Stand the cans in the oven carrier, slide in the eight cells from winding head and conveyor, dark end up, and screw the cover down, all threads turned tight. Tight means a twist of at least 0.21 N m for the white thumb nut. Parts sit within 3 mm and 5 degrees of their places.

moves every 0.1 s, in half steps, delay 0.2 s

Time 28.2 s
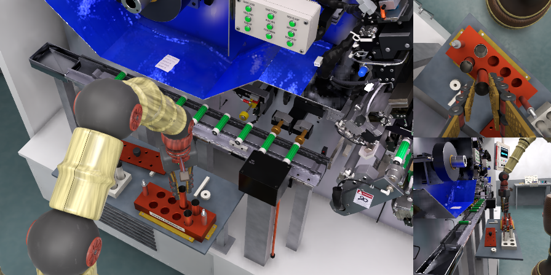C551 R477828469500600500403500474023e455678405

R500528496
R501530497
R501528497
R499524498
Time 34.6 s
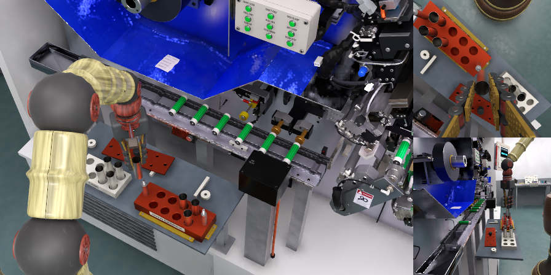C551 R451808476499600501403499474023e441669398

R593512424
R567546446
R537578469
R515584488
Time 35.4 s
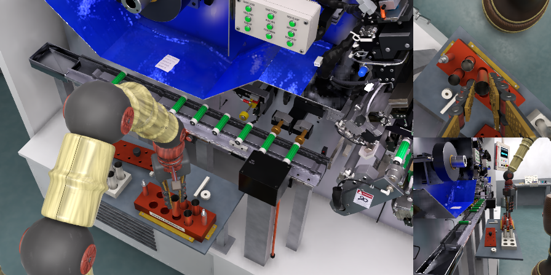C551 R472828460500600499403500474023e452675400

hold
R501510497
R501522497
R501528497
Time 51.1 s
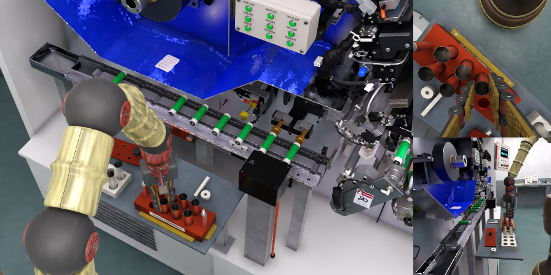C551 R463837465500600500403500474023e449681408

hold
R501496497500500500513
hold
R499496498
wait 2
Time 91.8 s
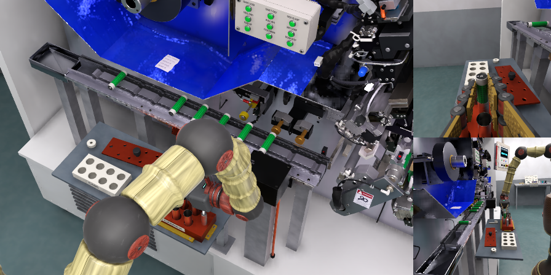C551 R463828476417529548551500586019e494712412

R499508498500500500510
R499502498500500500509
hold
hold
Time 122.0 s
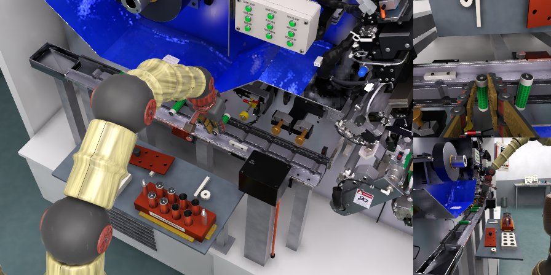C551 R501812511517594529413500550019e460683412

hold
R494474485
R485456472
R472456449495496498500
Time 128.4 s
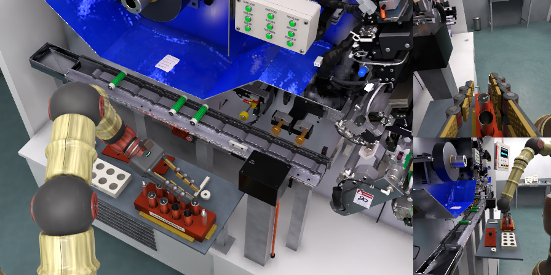C551 R481825466575544450441510420028e431710437

R498452535545534513500
R498460546543534511500
R497466555543532511500
R498468561544532513500
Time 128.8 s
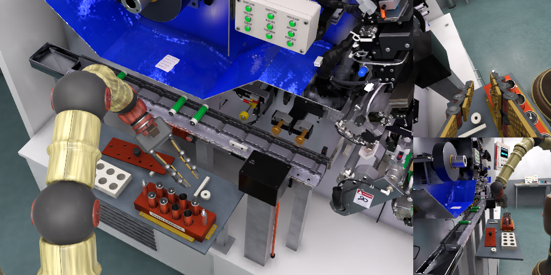C551 R481815474558566452422527443028e438696430

R499468560544532513500
R499468560545532511500
R499468558545532511500
R498468561545532513500
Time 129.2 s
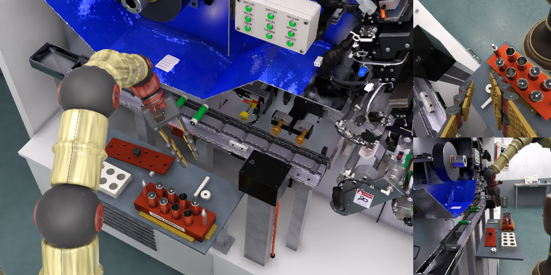C551 R481809487541584465409534474028e443690425

R499468560545532513500
R499468560545530511500
R499470560545530511500
R499476558545532513500
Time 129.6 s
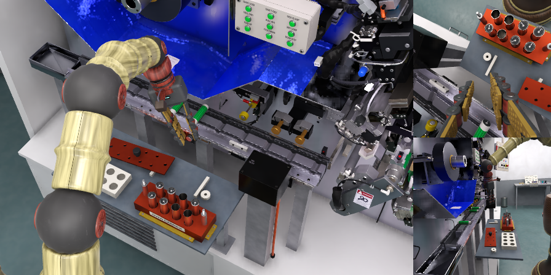C551 R481802501528595487405529508028e446683420

R502486555545532513500
R507504547545532513500
R511520539543530511500
R511526524533522509500
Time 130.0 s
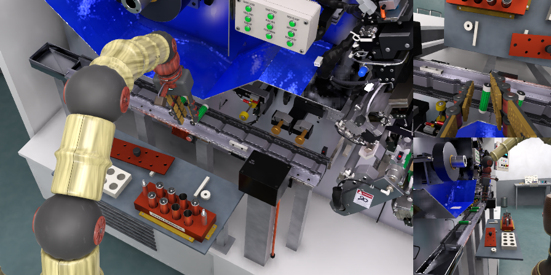C551 R481800514519597514408513538028e449680415

R508522514524514506500
R502512506
R499504498504502500500
hold
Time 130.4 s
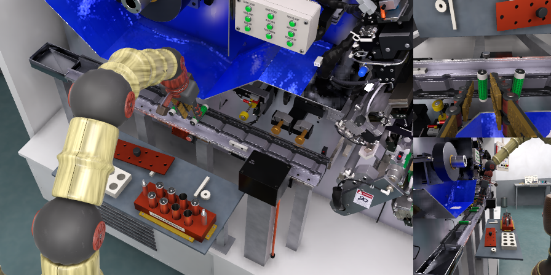C551 R483805519517594529413500550028e451681413

hold
R502506499
R503518501
R503522503
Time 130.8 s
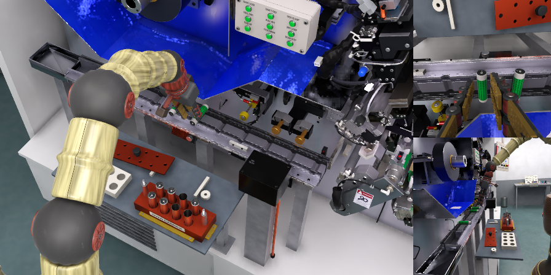C551 R483805519517594530414500550028e451681414

R501518504500500500472
R503516501
R503512501
R502506499
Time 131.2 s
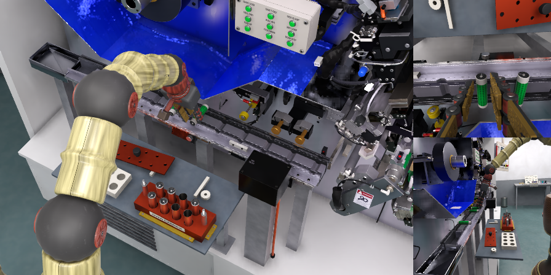C551 R484811521517594529414500550028e452684416

hold
hold
R499496498
hold
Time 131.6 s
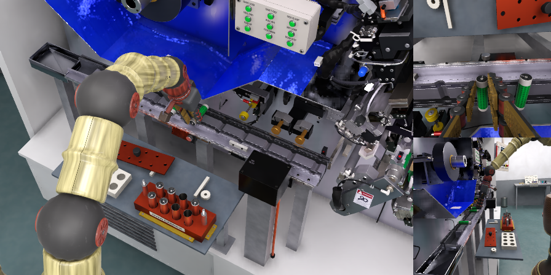C551 R484812521517594529414500550020e452685417

hold
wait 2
R493476488
R486456473500500500500
R475456445493496498500
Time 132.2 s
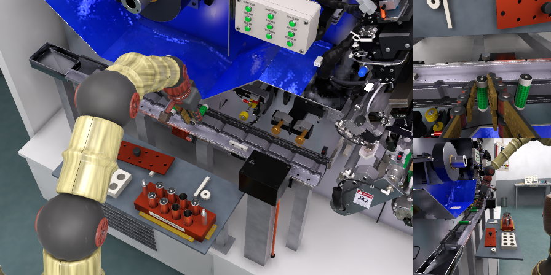C551 R484812521517594529414500550019e451684416

R470472422486490497500
R476490421472480494500
R489500431460470490500
R498506439453466488500
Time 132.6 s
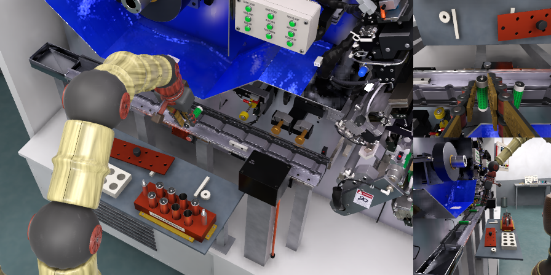C551 R479805508518595524411505545019e448676408

R498506439453468488500
R497502435453468488500
R496500433453466488500
R498500432455466487500
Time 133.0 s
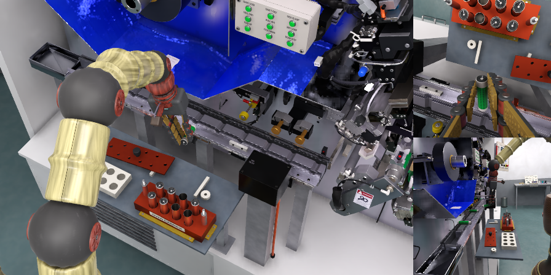C551 R478806495523597497404524518019e446679413

R498502434454468486500
R499504436452468486500
R497502437453466488500
R497502437453466488500
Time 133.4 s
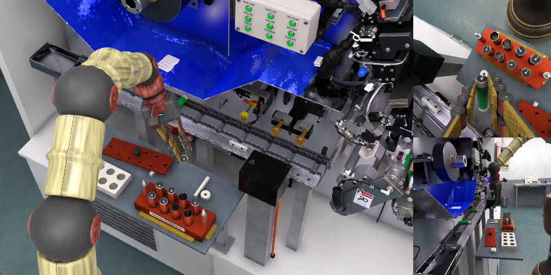C551 R477807481536589472407533484019e442682418

R497500437455466487500
R497502437455468487500
R498504439455468487500
R499510447455466487500
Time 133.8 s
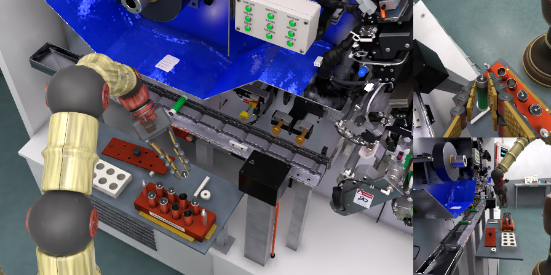C551 R476808468553572456418529450019e436687422

R500518455454466486500
R501530470455468487500
R501538480457470489500
R501532491467476491500
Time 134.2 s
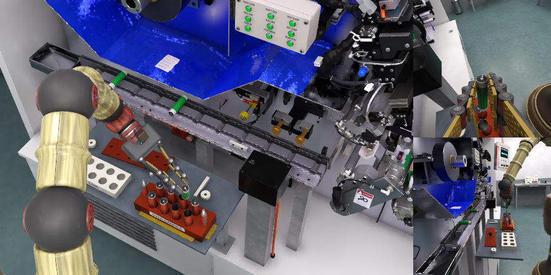C551 R476812458571550450436514424019e429697429

R500520496478482493500
R500508496
hold
hold
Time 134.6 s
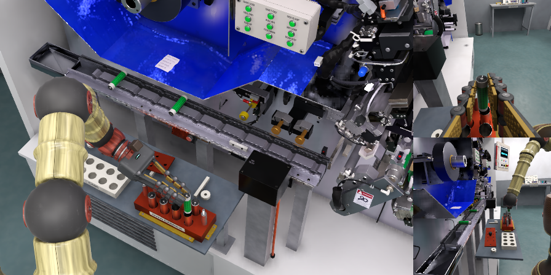C551 R476819457581534452450499414019e425706434

R499498496500500500500
R498502494
R498504494
R498506494
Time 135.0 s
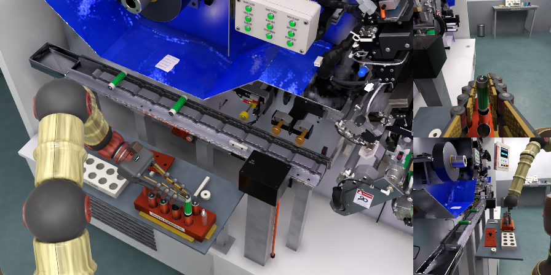C551 R476819457581534453450500413019e425706434

R499506496
R501506497
R501506497
R501510497
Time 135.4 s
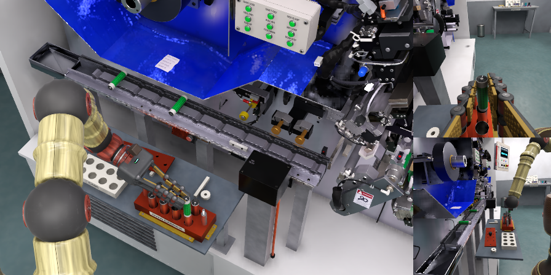C551 R476821456581534453450499413019e425708435

R501496497
R500496496
hold
R500496496500500500500
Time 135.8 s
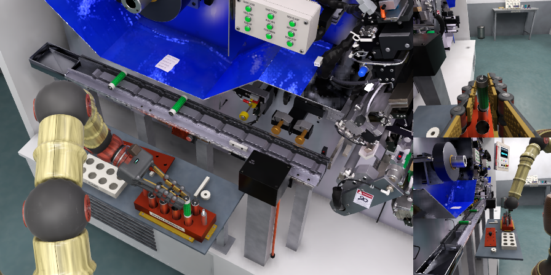C551 R476821457581534453450499413019e425707435

hold
hold
R499492496
R499486496
hold
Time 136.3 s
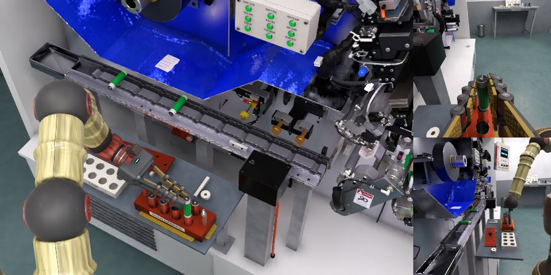C551 R476821457581534453450499413019e425707434

hold
R501496497
hold
hold
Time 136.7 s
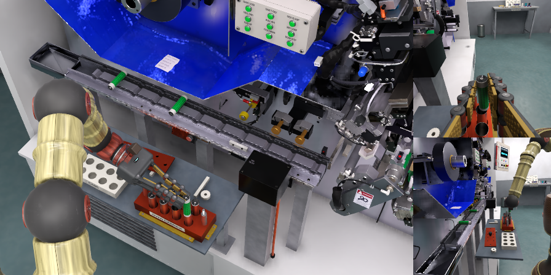C551 R476819456581534453450499413019e425706434

R500496500
R501498504
R501502504
R500506500
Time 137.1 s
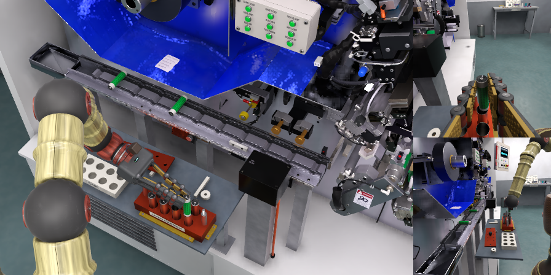C551 R476819457581534453450499413019e425707434

R499506498
R499504496
R500506496
R501508497
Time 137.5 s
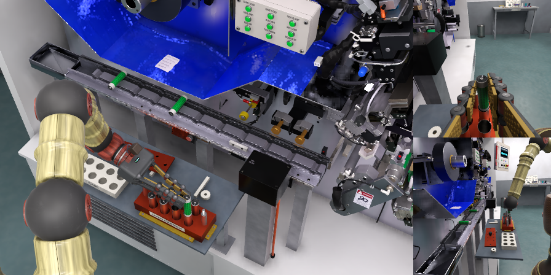C551 R476821457581534453450499413019e425708435

R499508498
R499508498
R500508496
R500508496
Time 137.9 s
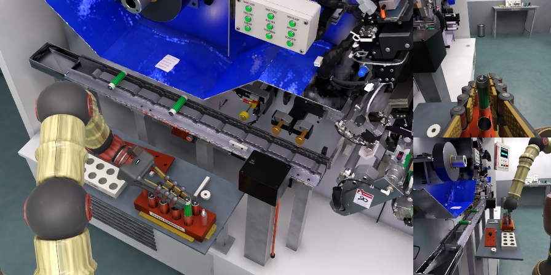C551 R476824458581534453450499413019e425710436

R499508496
R499508498
R501508497
R501508497
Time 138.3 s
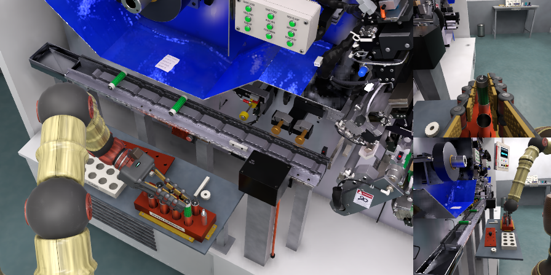C551 R476826457581534453450499413019e425712437

R499508496
R499508496
R501508497
R501506497500500500510
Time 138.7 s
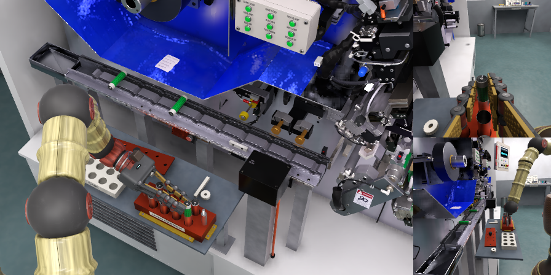C551 R476829457581534453450499413019e425714438

R501504497500500500509
hold
hold
R499496496
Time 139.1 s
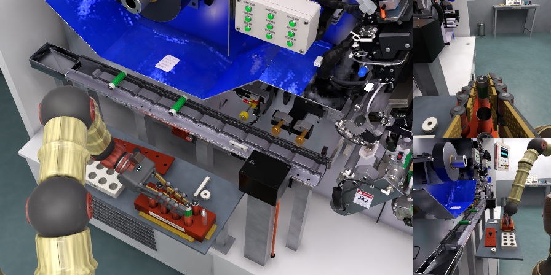C551 R476831458581534453450499413019e425716438

hold
hold
hold
R499478498512508504500
R498456501524516506500
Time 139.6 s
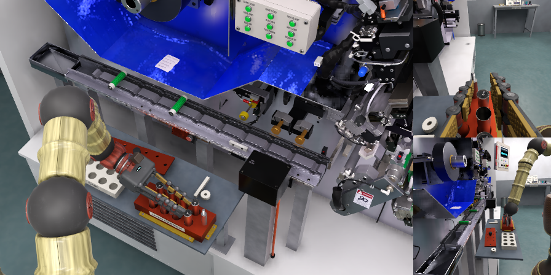C551 R476831457581534453450499413028e424716438

R498440511533524509500
R495440521538530511500
R492448541543534511500
R488458558545534511500
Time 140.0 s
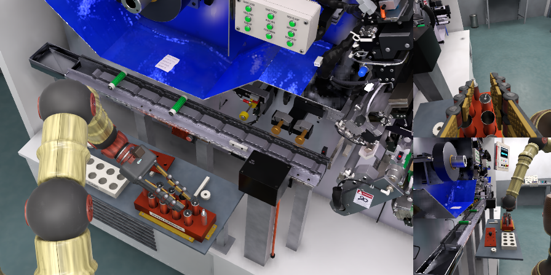C551 R476822459573547450439512422028e429701432

R486466570544532513500
R484468575544532513500
R486470576545532511500
R486472576545532511500
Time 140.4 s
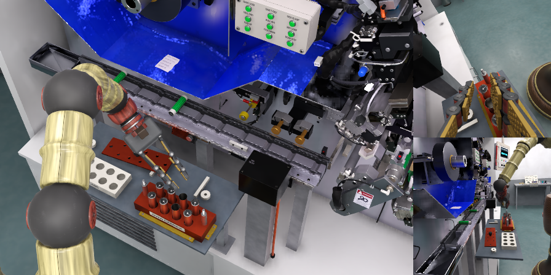C551 R473814473555569454420528446028e435693427

R486472576543532511500
R484470577544532513500
R484470577545532513500
R486470576545532511500
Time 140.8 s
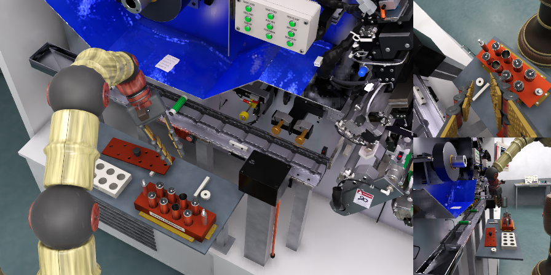C551 R470808490539586467408533478028e438689425

R486472576545532511500
R485472579545532513500
R486474576545530513500
R489478573545530511500
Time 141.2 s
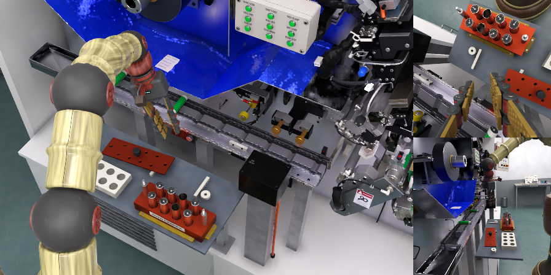C551 R467802508526596490404527511028e441685422

R497498565545532511500
R504518556545530511500
R508526538536524510500
R508526521526516505500
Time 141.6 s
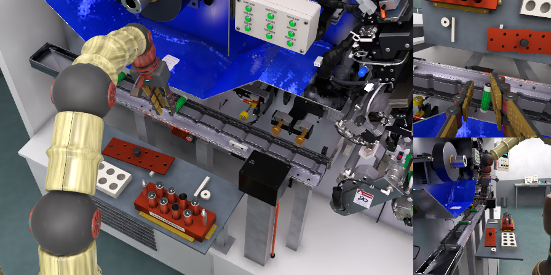C551 R465800524519597516409511540028e442684419

R505516507514508503500
R501504497
hold
hold
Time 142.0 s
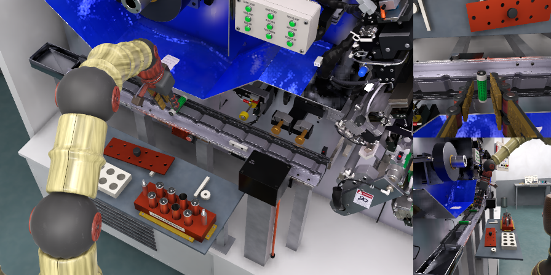C551 R467805529517594529414500551028e443684419

hold
hold
hold
R500500496
hold
